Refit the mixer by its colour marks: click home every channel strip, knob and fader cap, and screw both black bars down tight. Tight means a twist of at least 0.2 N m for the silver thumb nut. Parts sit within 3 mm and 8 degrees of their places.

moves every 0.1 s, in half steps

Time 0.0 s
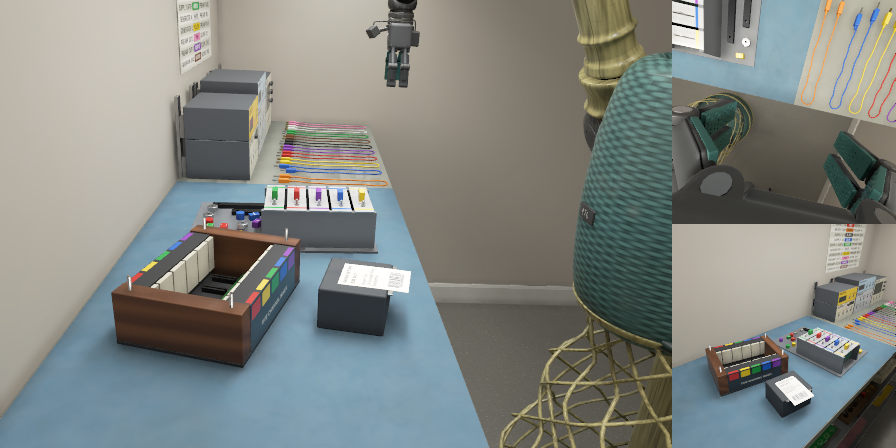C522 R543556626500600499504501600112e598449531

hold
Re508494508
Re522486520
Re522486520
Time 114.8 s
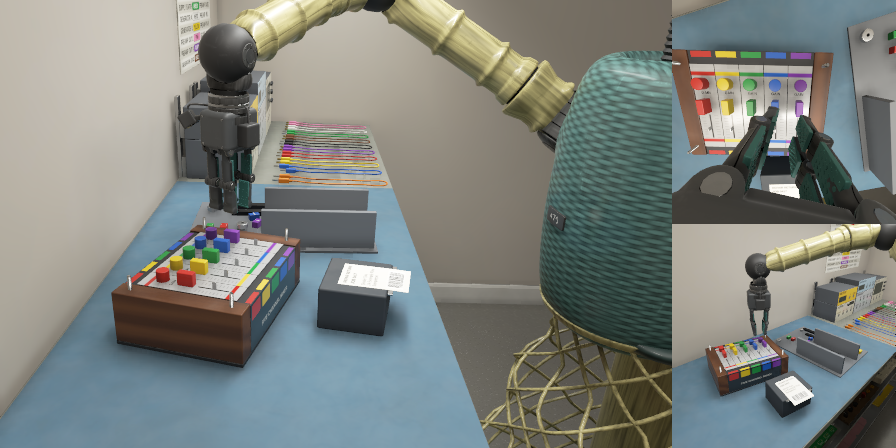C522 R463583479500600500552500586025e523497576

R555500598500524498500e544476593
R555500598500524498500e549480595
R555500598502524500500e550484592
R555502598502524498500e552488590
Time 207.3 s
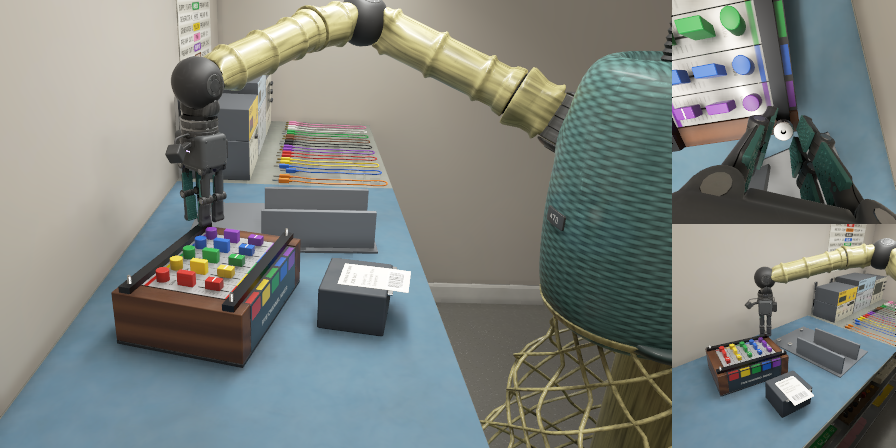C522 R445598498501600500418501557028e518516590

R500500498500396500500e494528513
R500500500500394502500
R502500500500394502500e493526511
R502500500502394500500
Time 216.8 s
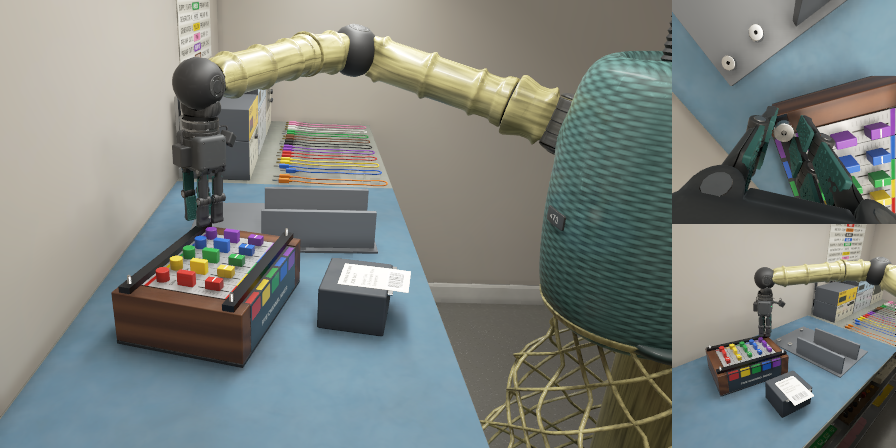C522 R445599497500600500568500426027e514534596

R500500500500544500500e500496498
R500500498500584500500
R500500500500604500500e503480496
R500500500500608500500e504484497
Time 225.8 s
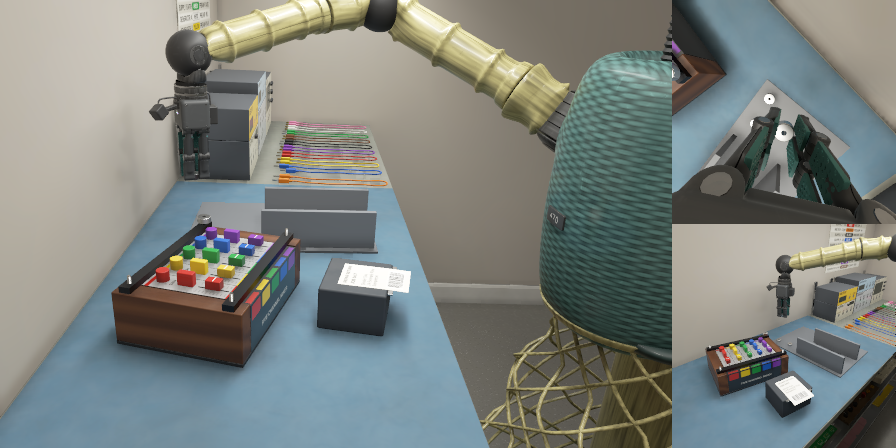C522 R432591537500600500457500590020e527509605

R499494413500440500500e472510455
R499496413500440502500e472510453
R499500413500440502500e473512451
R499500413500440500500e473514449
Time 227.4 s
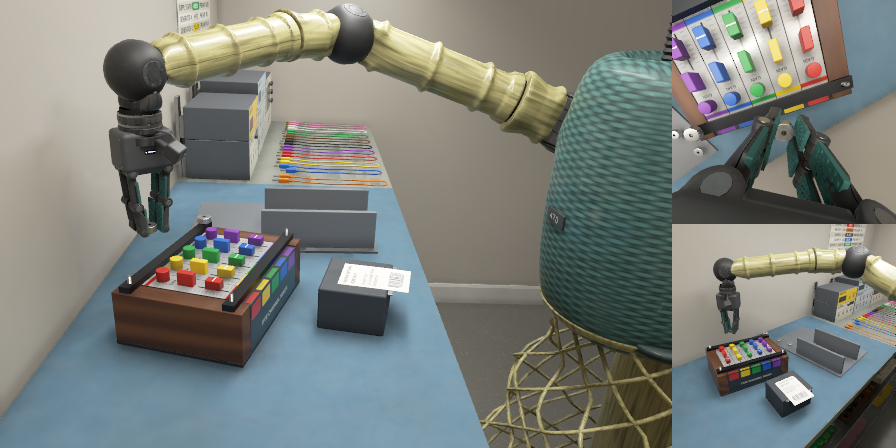C522 R431590461500600501428500431020e508523553

R499500415500440500500e494522424
R499504417500442500500e496524424
R498510422500446502500e499524428
R500518439500456502500e499524444
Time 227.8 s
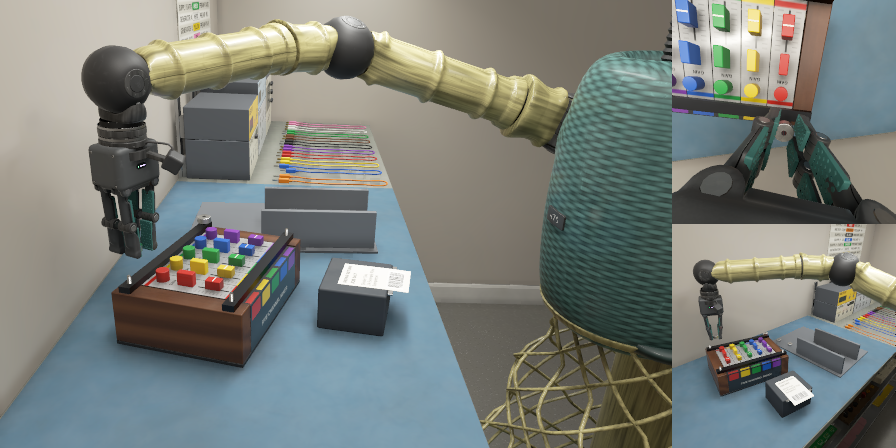C522 R430591444500600500463500407020e507528536

R501522460500470502500
R500516482498486500500
hold
R500498500500500500500
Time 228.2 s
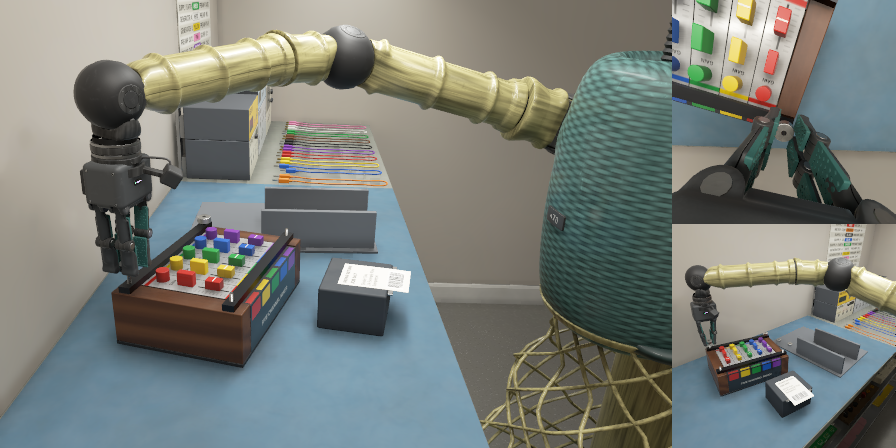C522 R430594438500600500477500403020e507531531

hold
hold
R500502502
R500504502500498500500
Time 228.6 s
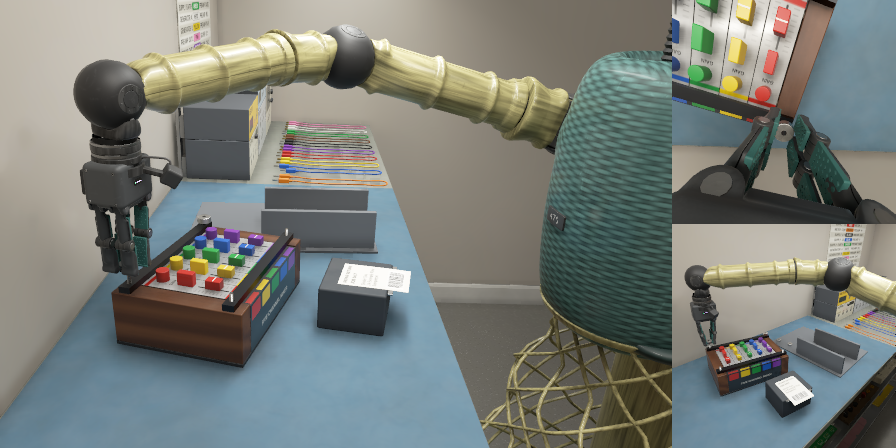C522 R430594438500600500477500403020e507531531

R500508500500484500500
R502508500500468500500
R502508500500462500500
R500506500500462500500
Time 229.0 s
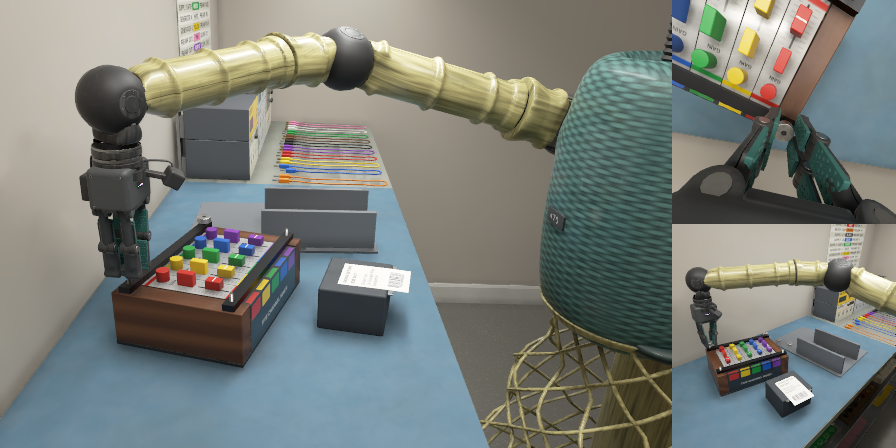C522 R430596438500600500496500400020e506532532

R500506498500462500500e496514501
R500508498500462500500
R500510500500462500500
R502508500500464500500
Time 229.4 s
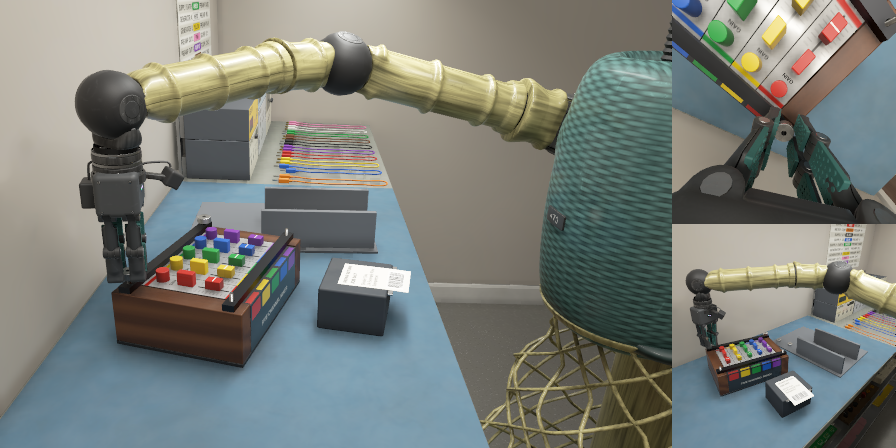C522 R430597438500600500524500403020e506534532

R502504500500478500500
hold
hold
R500498500500544500500e500500498
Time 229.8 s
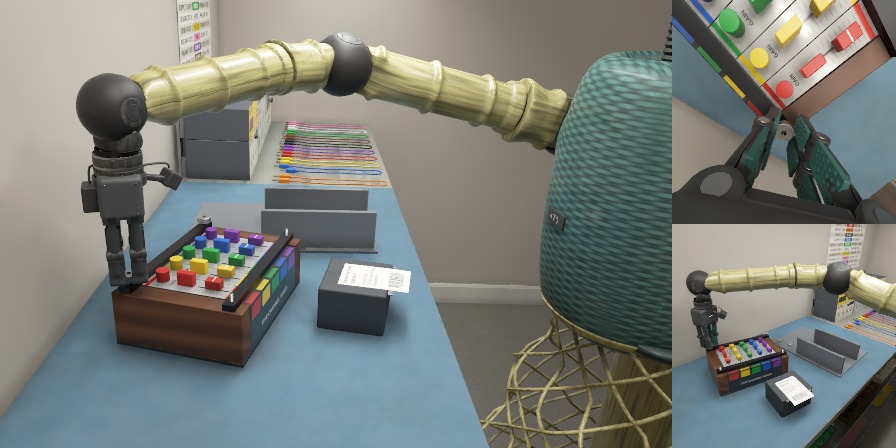C522 R430598438500600500534500406020e506535532

R500498500500586500500
R500498500500602500500e503488496
R500498500500604500500
R500498500498604500500e503484496
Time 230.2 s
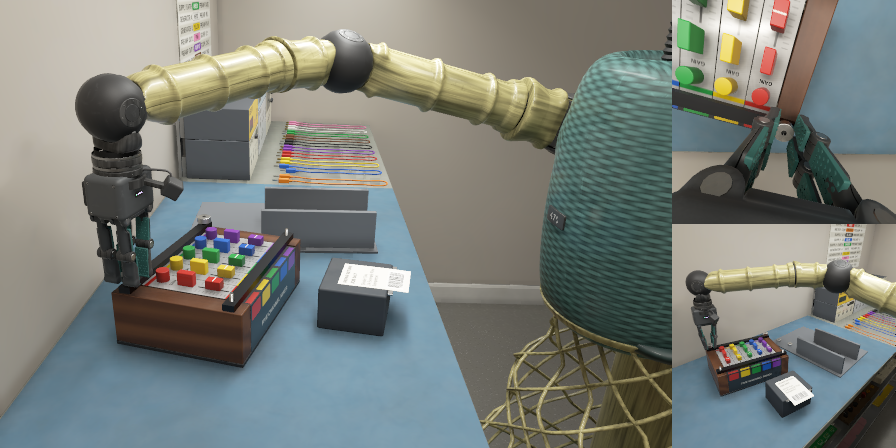C522 R430598438500600500465500406020e506533531

R500498500498604500500
R500498500500604500500e506488497
R500498500500604500500
R500498500498604500500
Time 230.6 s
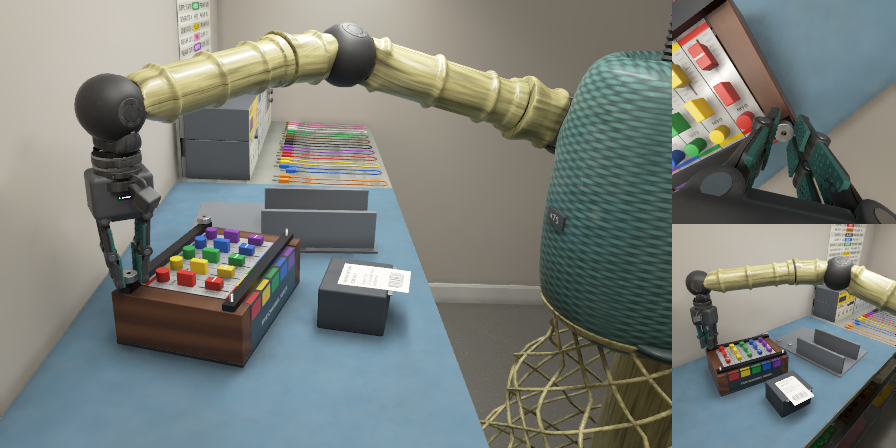C522 R430598438500600501414501449020e507530530

R500498500498604500500e504484497
R500498500500604500500
R500500500500604500500e507484493
R500500500500604500500
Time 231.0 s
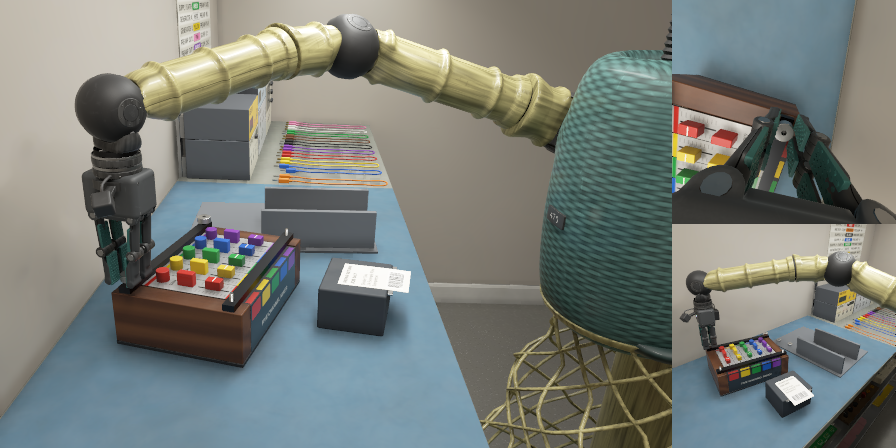C522 R430598438500600500406500533020e509526528

R500500500498604500500e505484495
R500500500498604500500
R500500500498604500500
R500500500500606500500e509482491
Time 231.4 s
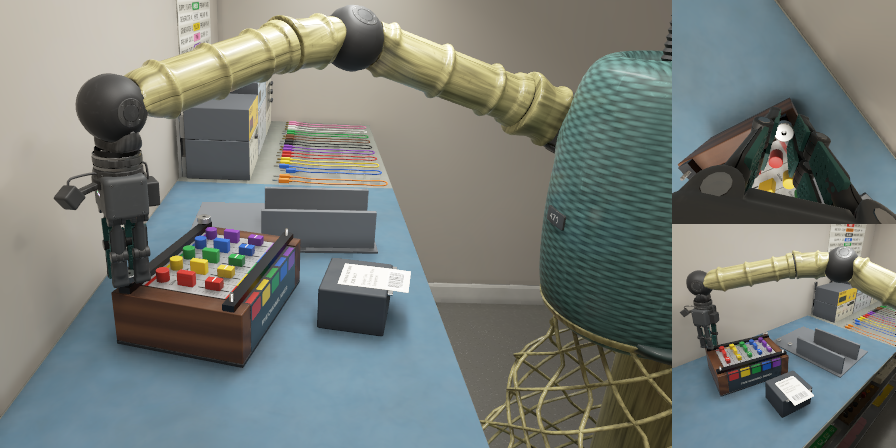C522 R430598438500600500456500590020e510521526

R500500500500606498500
R500500500498604500500
R500500500500604500500e510480487
R500500500500604500500
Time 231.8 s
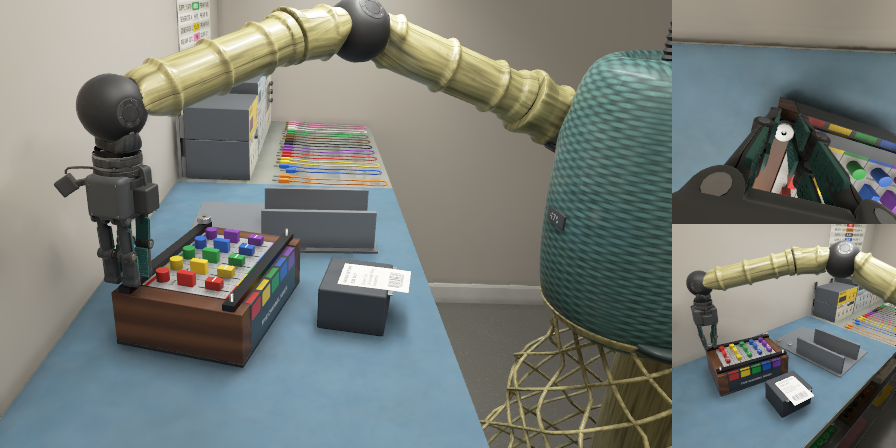C522 R430598438500600500532500595020e512518523

R500500500498604500500e510480487
R500500500500602500500
R500500500500604500500e512482482
R500500500500604500500
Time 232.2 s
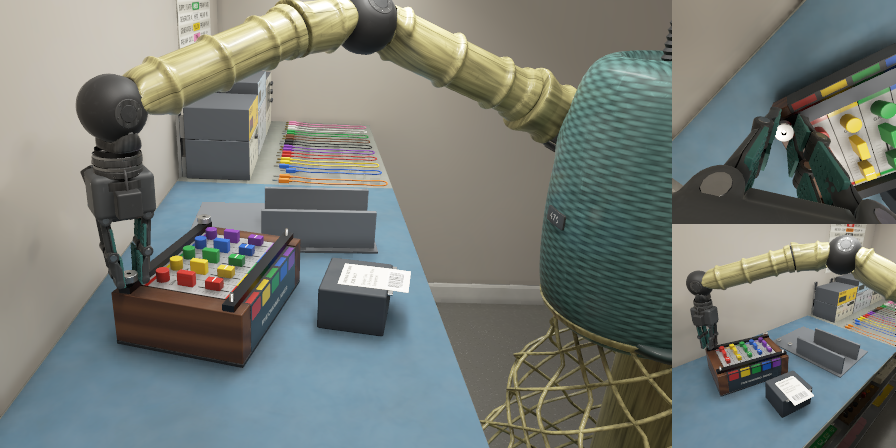C522 R430598438500600500584500554020e515514520

R500500500500604500500
R500500500500604500500e518482480
R500500500500598500500
R500500502500562500500
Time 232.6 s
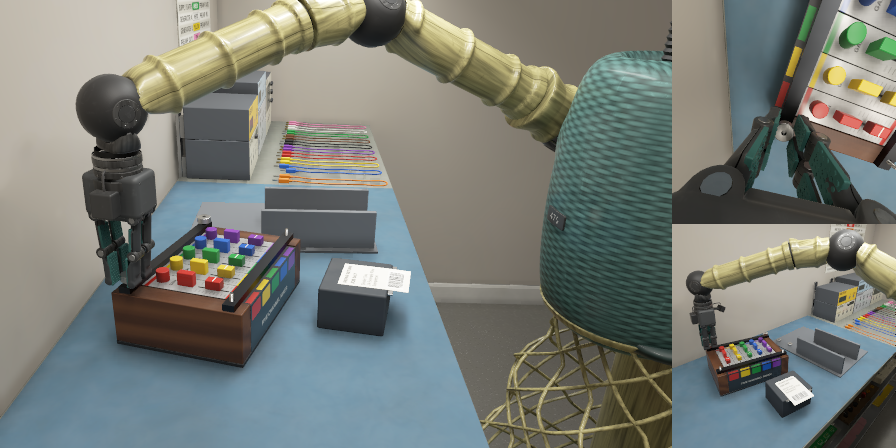C522 R430598438500600500596500472020e518510515

hold
hold
hold
R500500500500454500510e490510515
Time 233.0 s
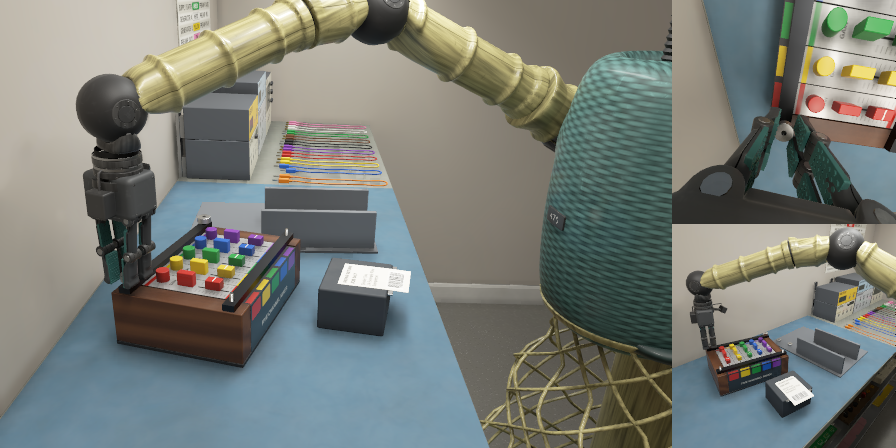C522 R430598438500600500593500463020e519509514

R500500500500408500507
R500500500500390500500e483520526
R502500500500390500500
R500500500500390500500e485522524
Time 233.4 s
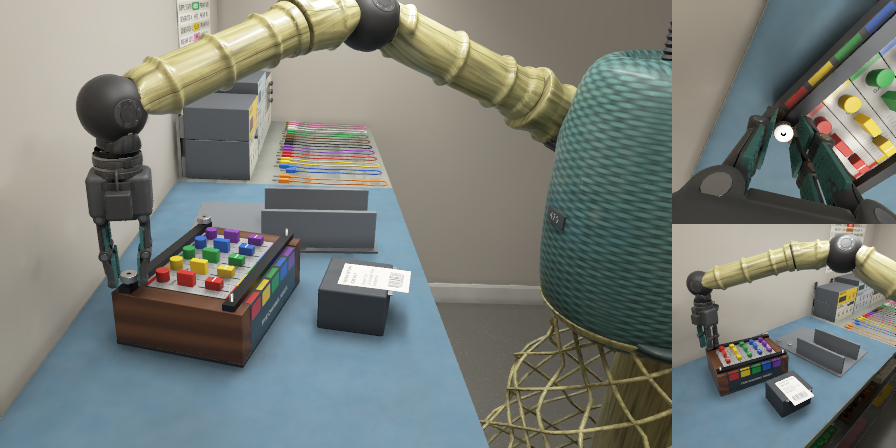C522 R430598438500600500594500535027e515513519

R500500500500388502500
R500500500500388500500e487524522
R500498500500390500500
R500500500500392500500e488522516
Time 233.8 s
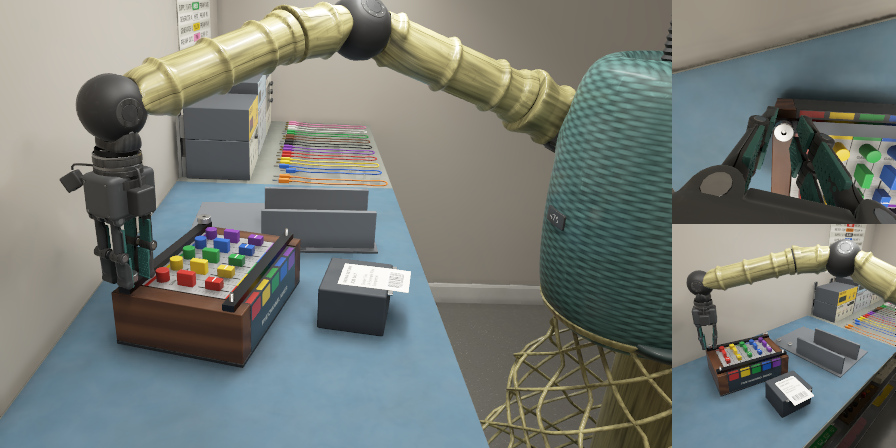C522 R430598438500600499547501588027e512517524

R502500500502392500500
R500500498500394502500e490520513
R502500498500394502500
R502502500502396500500e492524515
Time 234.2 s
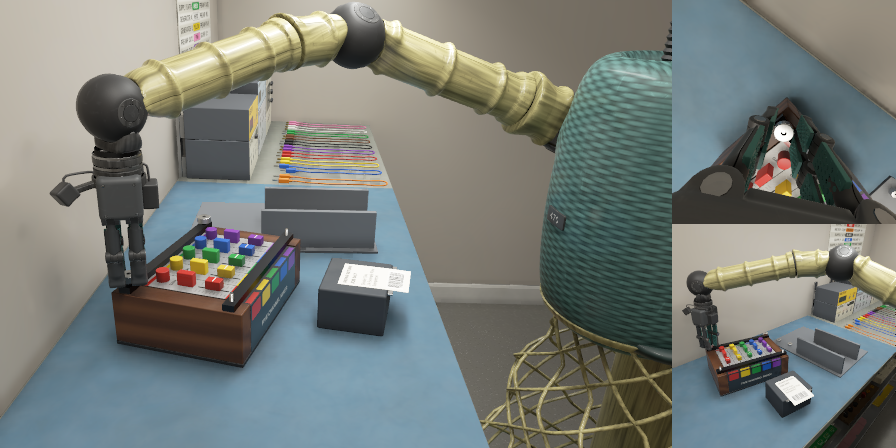C522 R431598438500600499460500592027e510521527

R500500500502396500500
R498500500500396500500
R500500500500394500500e491522511
R502498500500394500500
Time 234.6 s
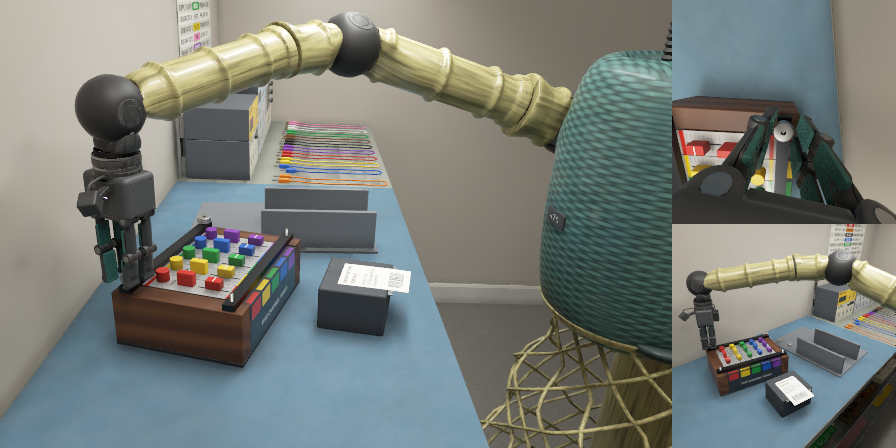C522 R430598438500600500407500537027e508526529

R500500500500394500500
R500500500500394502500e493516507
R502500500500394502500
R500500500502394500500e497518506
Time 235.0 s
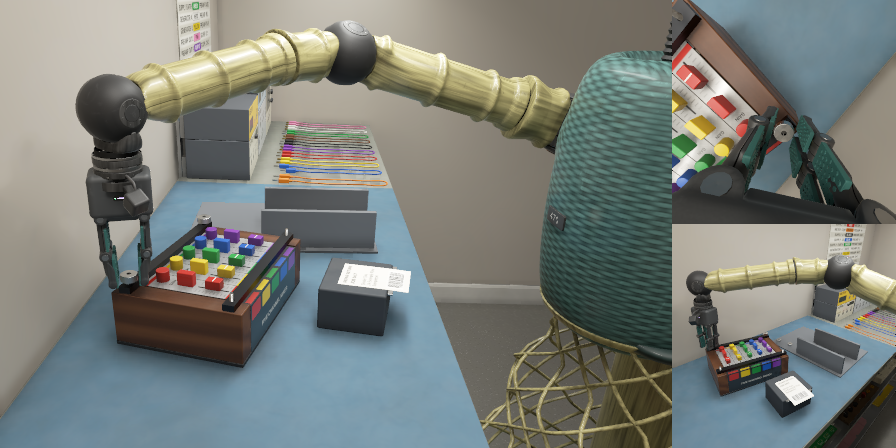C522 R430598438500600500409500460027e507529530

R500500500502394500500
R500502498500394500500e495518507
R500498500500396500500
R500498502500394500500e495518507
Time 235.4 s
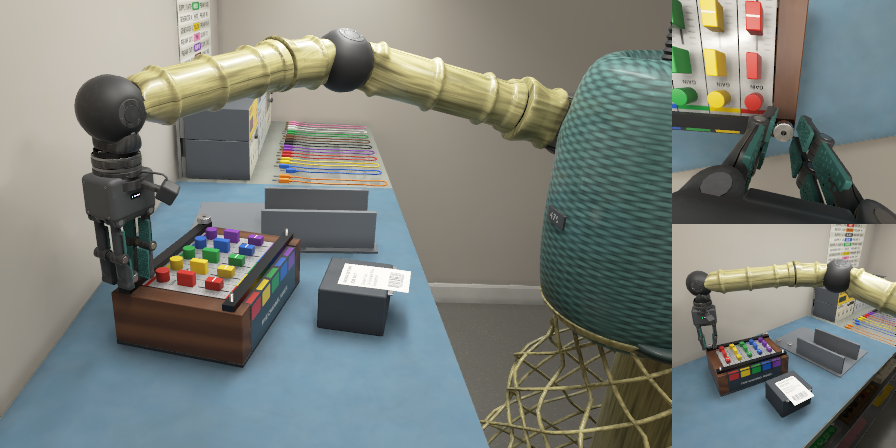C522 R430598438500600500464500407027e506533531

R502500500500394500500
R502502498500396500500
R500500498500394502500e495518505
R502498500500400502500e489538509
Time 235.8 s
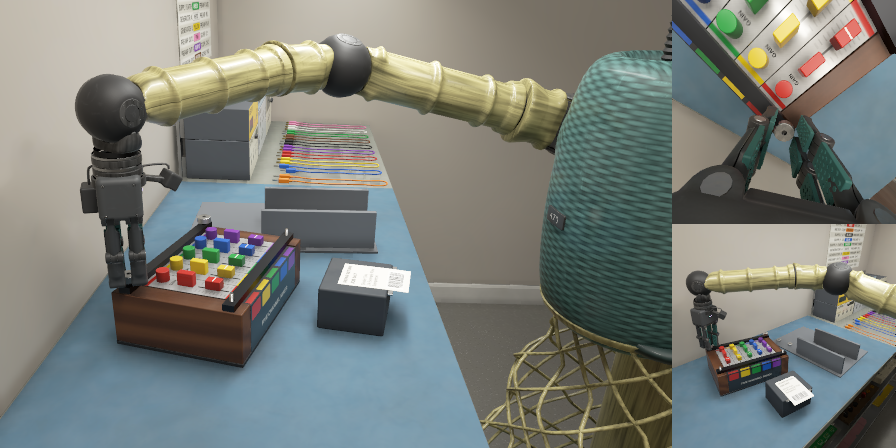C522 R430598438500600500532500405027e505536532

R500500500500438500500
hold
hold
hold
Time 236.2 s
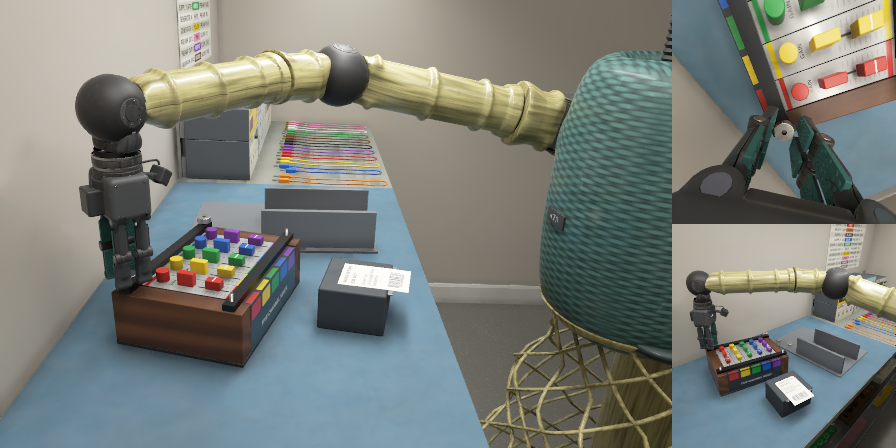C522 R430598438500600500564500423027e504540533

hold
hold
R502500500
R502502502
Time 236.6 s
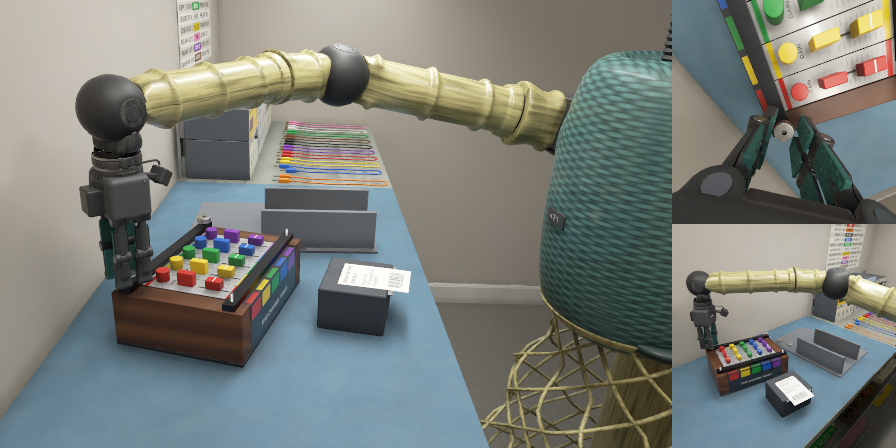C522 R430598438500600500564500423027e504540533

R500502502
hold
hold
hold
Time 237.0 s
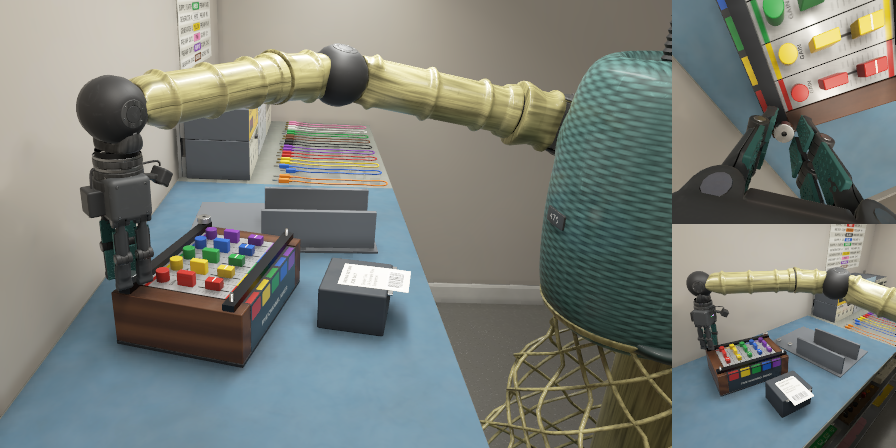C522 R430599438500600500564500423027e504540533

R500500500500544500472e500500498
R500500500500588500500
R500498500500604500500e501490496
R502496500500604500500
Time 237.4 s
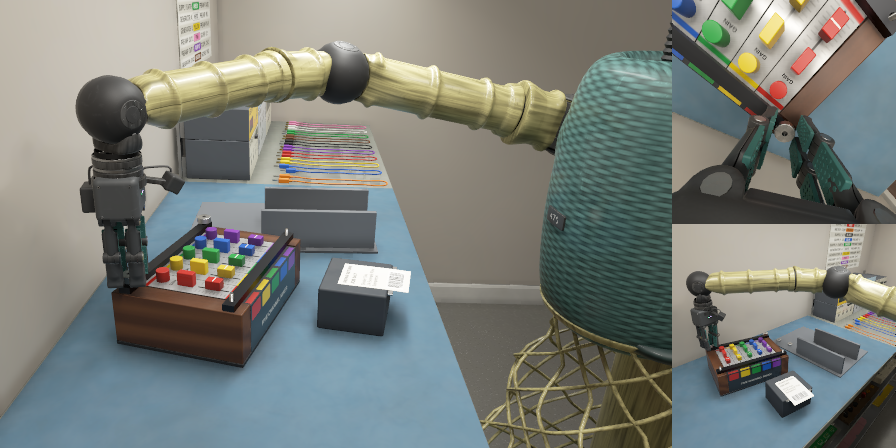C522 R430599438500600500518500402027e505539533

R502498500500606500500e501490496
R500500500500608500500
R500500500500608500500e504492499
R500500500500606500500
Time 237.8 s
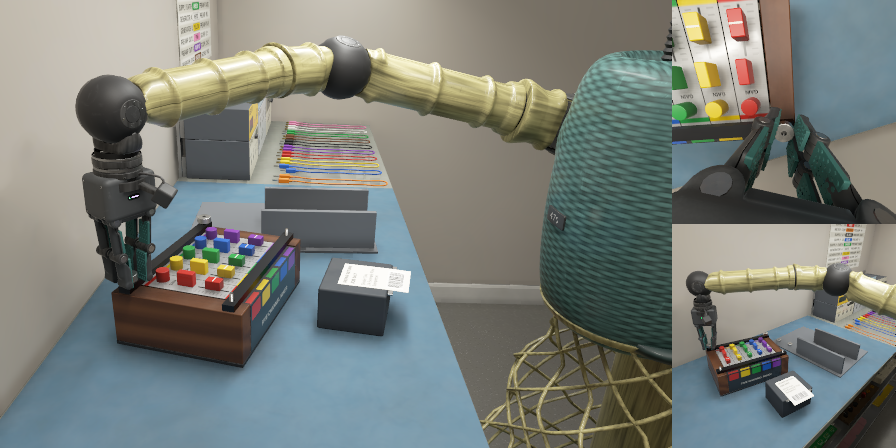C522 R430599438500600500435500424020e505536532

R500500500500606500500
R502500500500606500500e504488497
R500500500500606500500
R500500500498608500500e502488498
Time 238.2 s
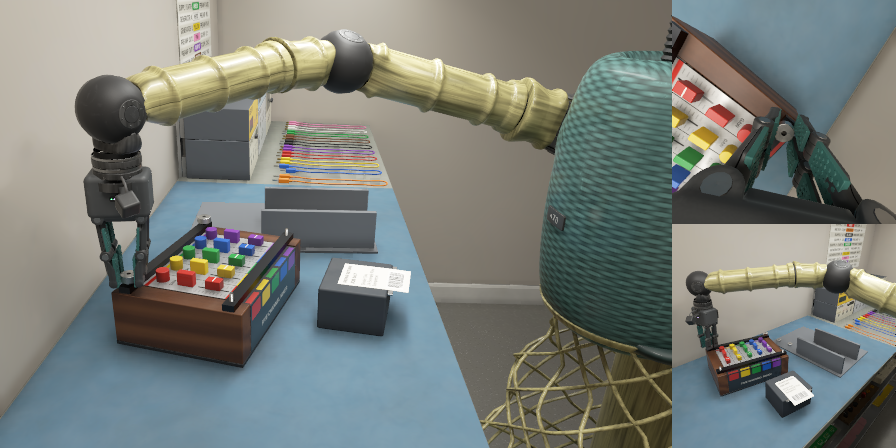C522 R430599438500600500401500483020e506533531

R500500500498608500500
R500500500498606500500e501486496
R500500500500606500500
R500500500500606500500e508484499
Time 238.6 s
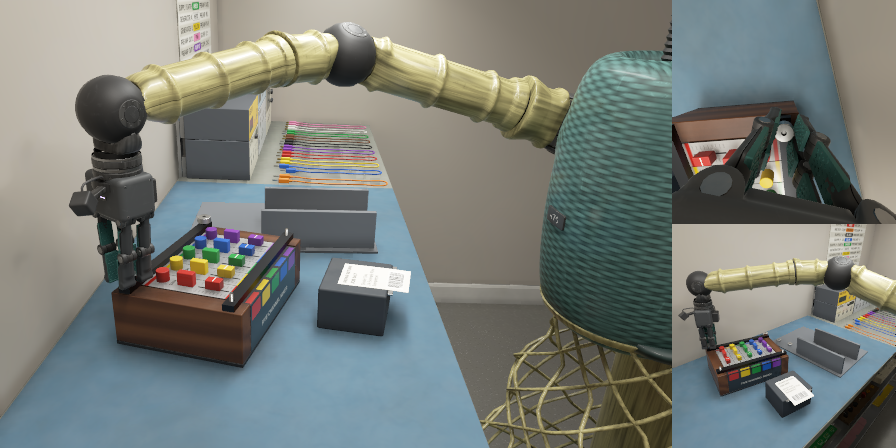C522 R430599438500600500425500566020e507530530

R500500500498608500500
R500500500498606500500e506482497
R500500500500606500500
R500500500500606500500e505486491
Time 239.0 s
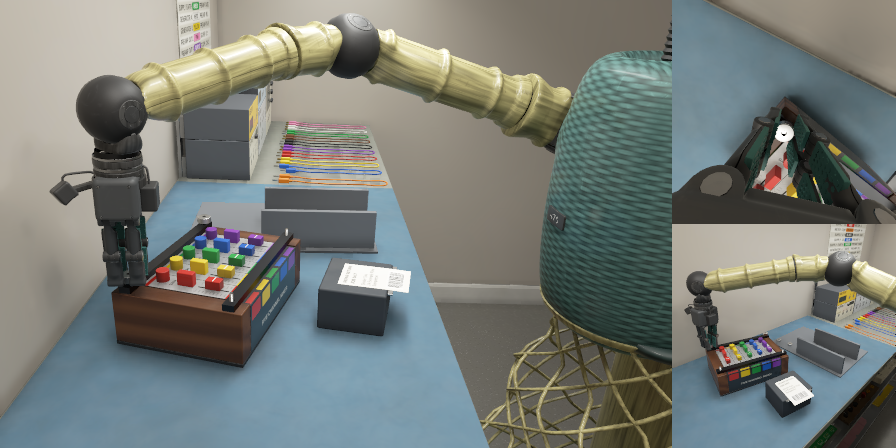C522 R430599438500600500485500599020e509526529

R500500500498606500500
R500500500498606500500
R500500500498608500500e507482491
R500500500498606500500
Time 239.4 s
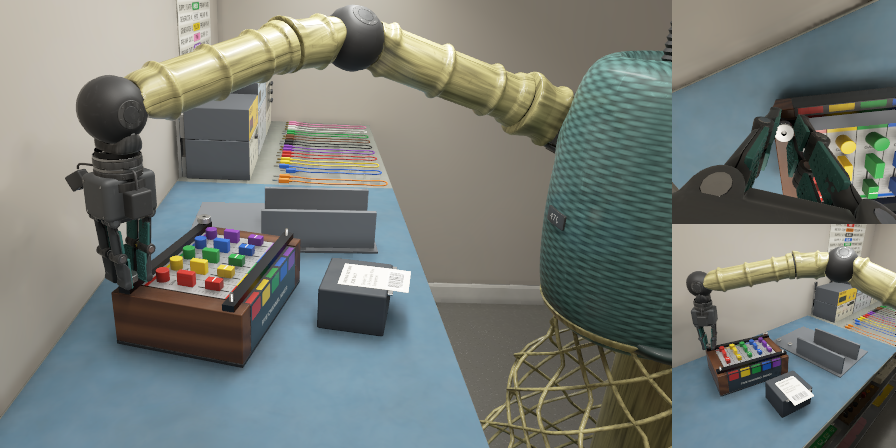C522 R430599438500600500560500580020e510522526

R500500500498604500500
R500500500498606500500e509480489
R500500500500606500500
R500500500500608500500e512480486
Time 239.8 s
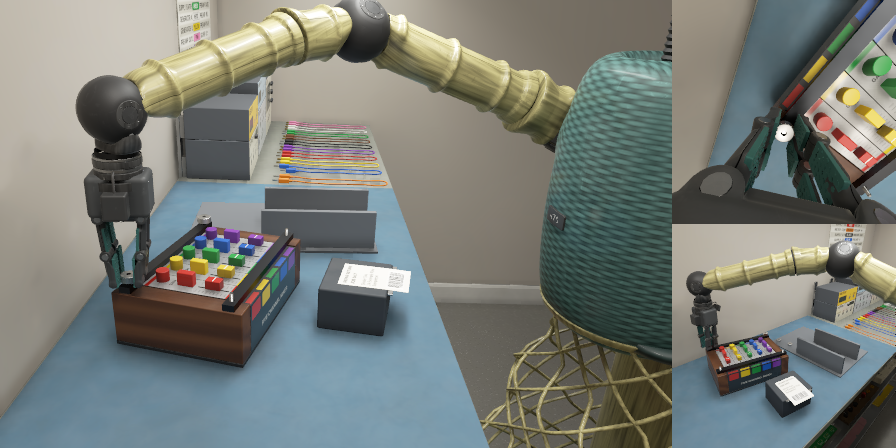C522 R430599438500600500599500514020e512518523

R500500500500608500500
R500500500500598500500e512482486
R500500500500562500500
hold
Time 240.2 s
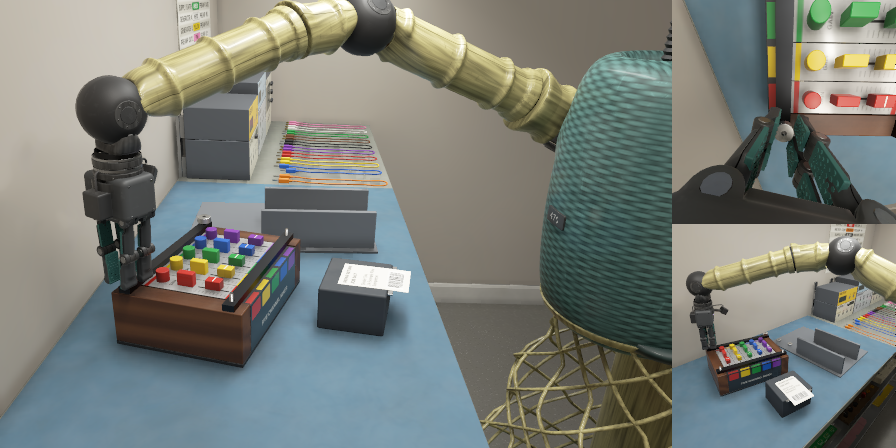C522 R430599438500600500586500450020e514515520

hold
hold
R500500500500456500510
R500500500500412500508e490516517
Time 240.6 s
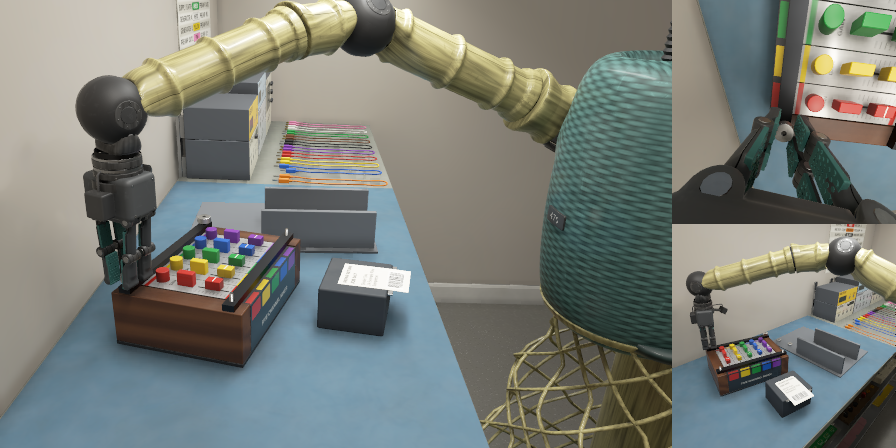C522 R430599438500600500595500468025e514515521

R500500500500394500500
R500500500500394500500e489522522
R502500500500392502500
R502500500500392502500e486522518
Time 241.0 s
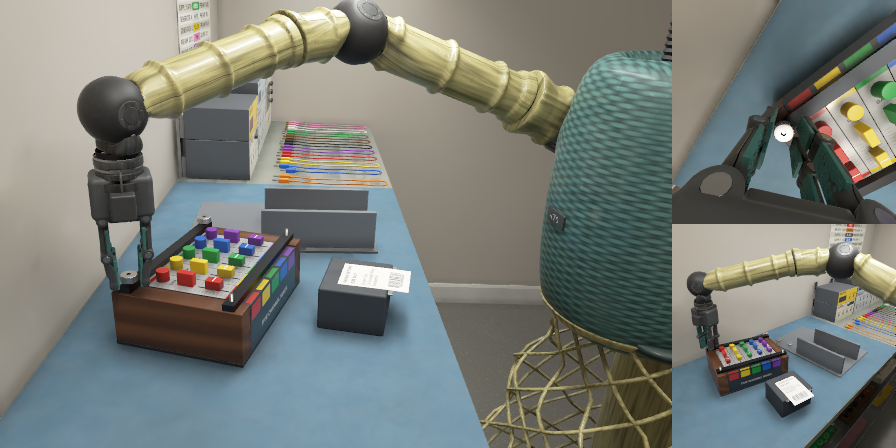C522 R430599438499600500589501546028e512519525

R500498500500394500500
R500502500502394500500
R500500500502394500500e491522511
R502498498500394500500
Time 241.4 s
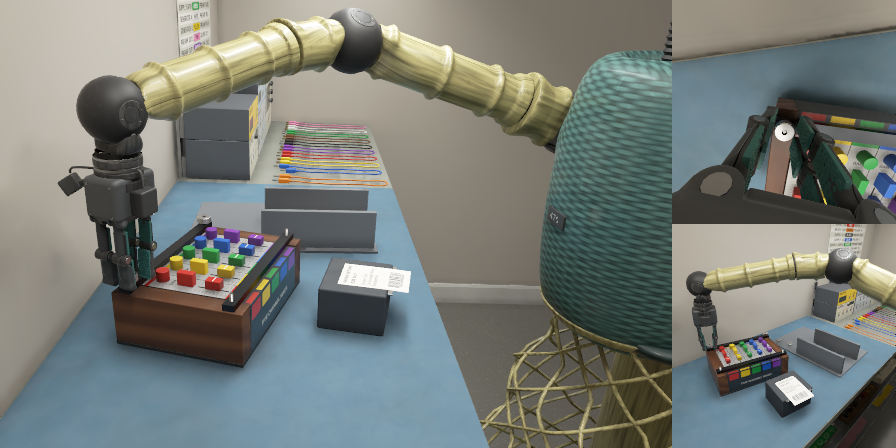C522 R431599438500600500529500596028e509523527

R500500502500394500500e489522509
R500502500500394500500
R500500498500392500500e493520507
R502500498500392500500
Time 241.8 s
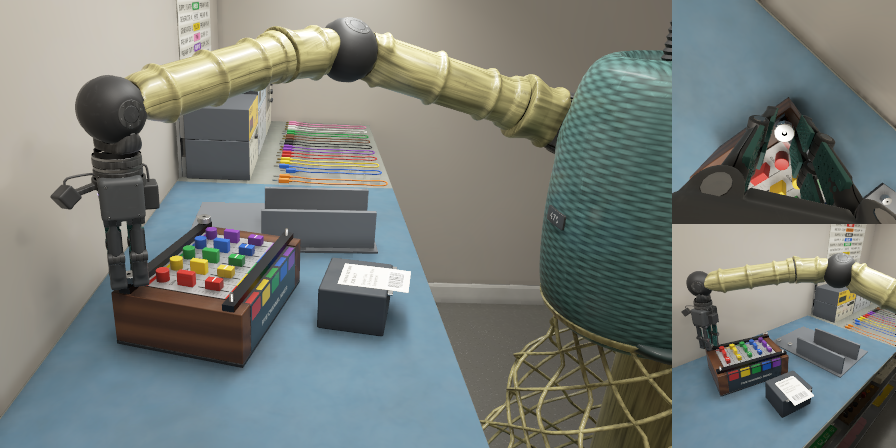C522 R430599438501600500452501588028e508528530

R500500500500394502500e493520507
R500500500500394502500
R502500500502394500500e497518506
R500500500502394500500
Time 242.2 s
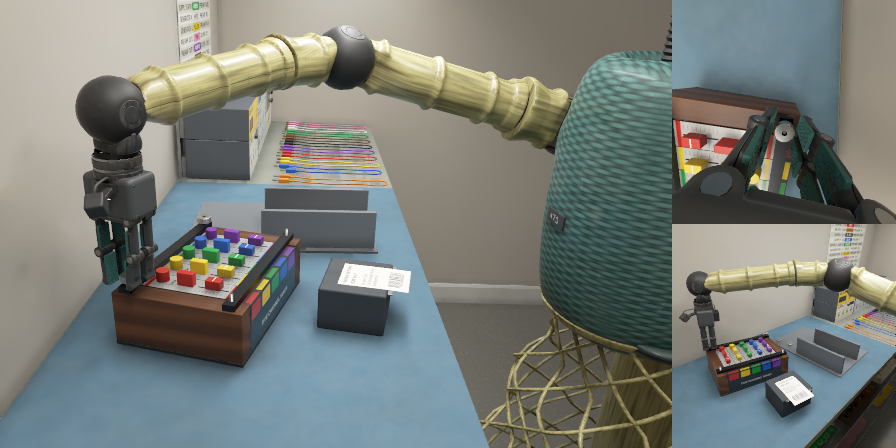C522 R431599438500600500407500537028e507531531

R500500500500394500500e495516505
R500500500500394500500
R502500500500394500500e497516506
R502500498500392502500
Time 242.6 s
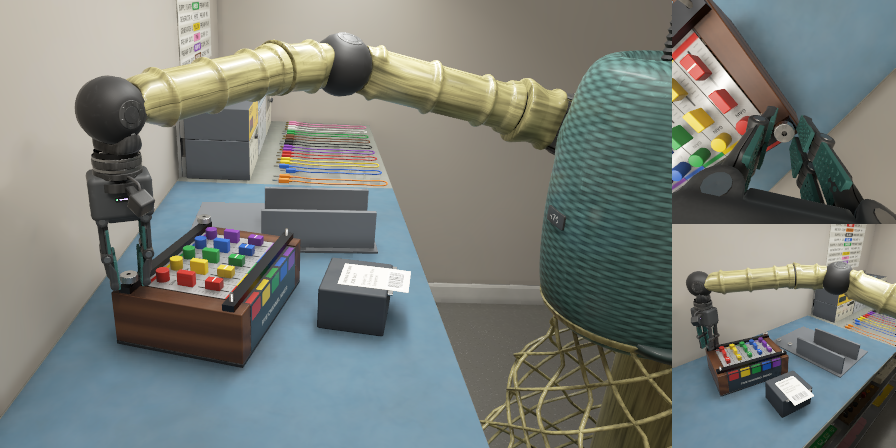C522 R431599438501600500413501450028e506535532

R500500500500392502500e495514505
R500498500500394500500
R502500500500396500500e497512504
R500500500502398500500
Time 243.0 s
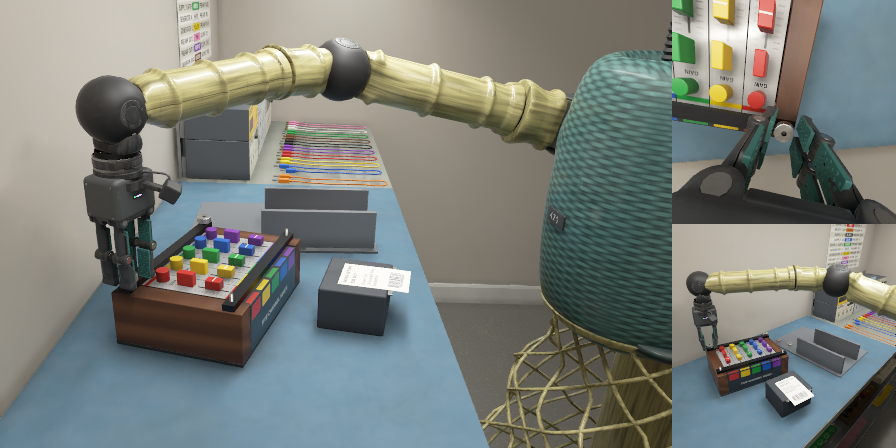C522 R431599438500600500474500404028e505537533

R500500500502398500500e498514500
R500498498500398500500
R502500500500398500500e499512508
R502498500500400500500
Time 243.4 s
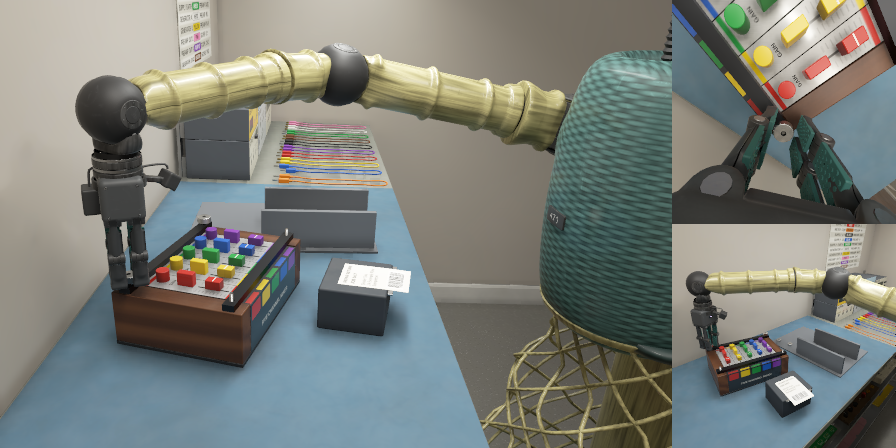C522 R430599438500600500539500408028e505540533

R500500500500430500500
R500500500500470500500
hold
R500500500
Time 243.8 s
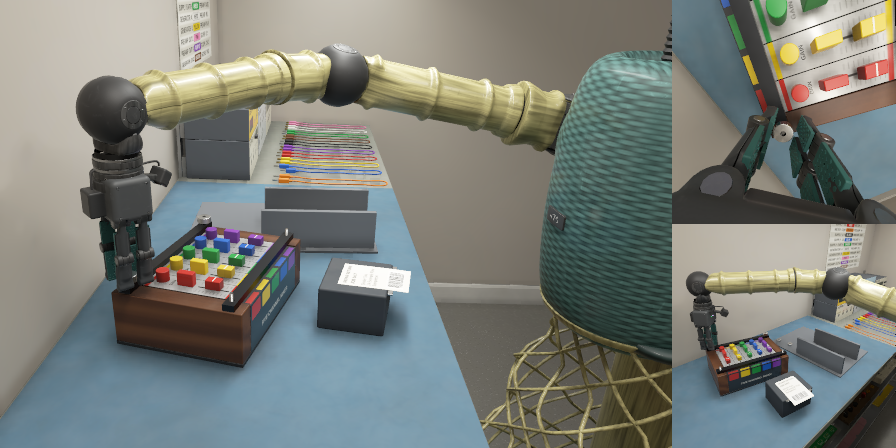C522 R431599438500600500566500425028e504540533

R500500500500502500472
R500500500500532500500e500502502
R500500500500574500500
R502500500500598500500e502494500
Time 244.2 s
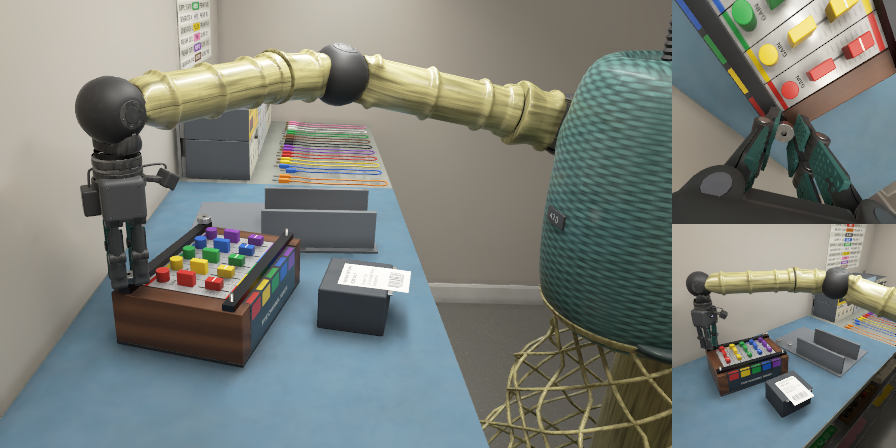C522 R430599438500600500536500407020e505539533

R502500500500604500500
R502500500500606500500e502492500
R502500500500606500500
R502500500500606500500e502492498
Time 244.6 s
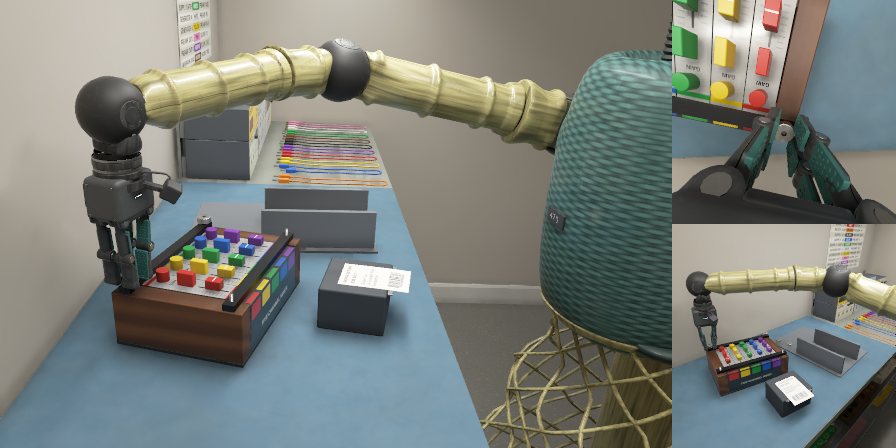C522 R430599438500600500459501409020e505537532

R502500500500606500500
R502500500500606500500
R500500500500606500500e504488497
R500500500498606500500
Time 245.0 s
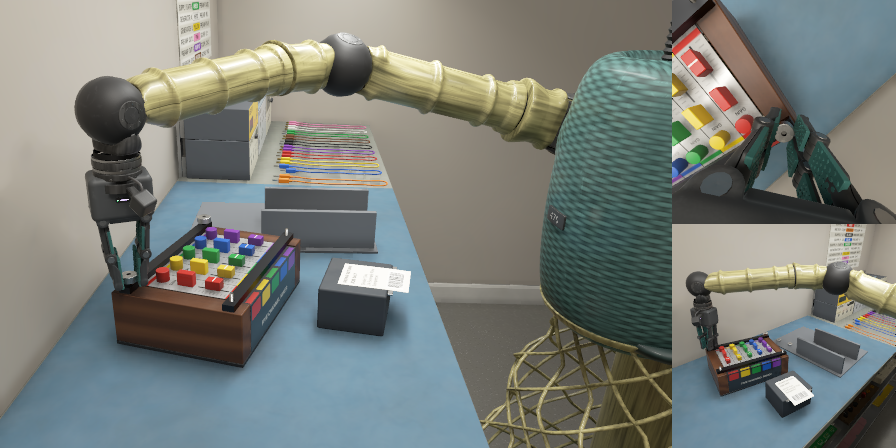C522 R430599438500600500407501465020e506535531

R500500500498606500500e504486501
R502500500500606500500e504488497
R502500500500604500500
R502500500500606500500e503486496
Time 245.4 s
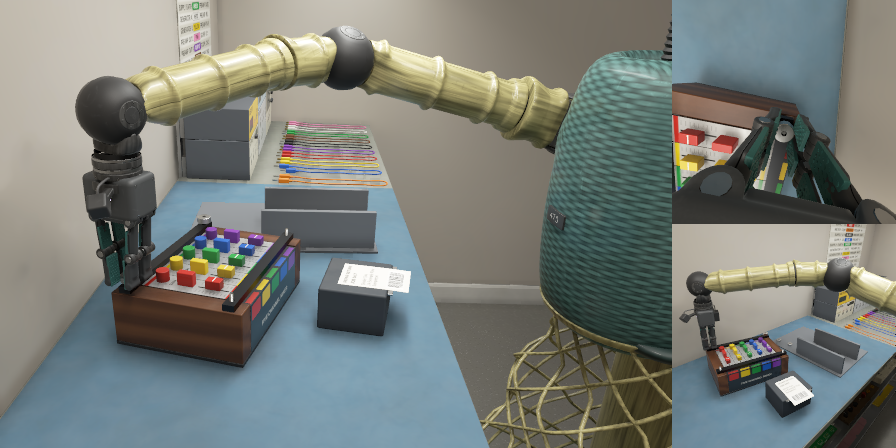C522 R430599438500600500405500532020e507532531

R500500500500606500500
R500500500500604500500e505486495
R500500500500606500500
R500500500498606500500
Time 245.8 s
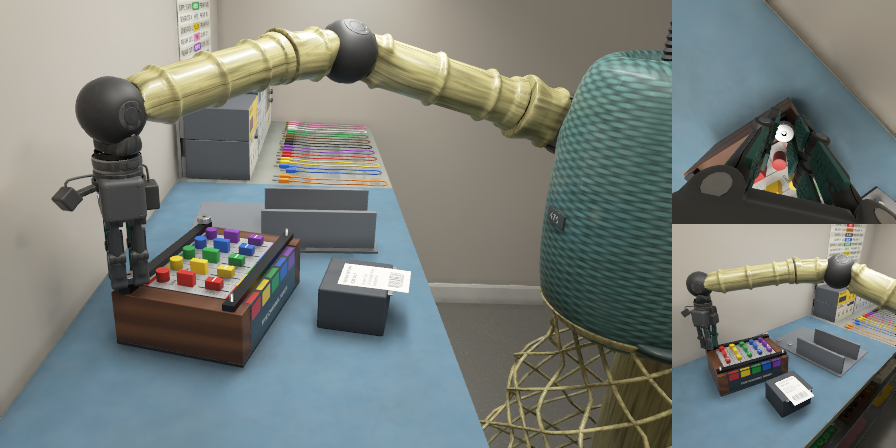C522 R430599438500600500465500594020e508528529

R500500500498606500500e505482495
R500500500500606500500
R500500500498606500500e505484495
R500500500498606500500
